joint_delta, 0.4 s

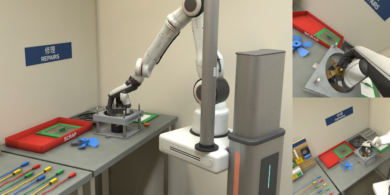R joints -8 7 133 62 8 -74, 552 120 77, 0 0 -100, 95 32 1, 46, tips 21 33 177, 34 100 178, 9 100 178, -14 57 94, -30 56 85. Torso joints 539. Base. Camera -953 1188 605, 75 -62 -23, -64 -77 0

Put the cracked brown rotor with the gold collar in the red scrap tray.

R500499500500500500490t500505500i500495500m500495500r500500500l500500500 B500500500
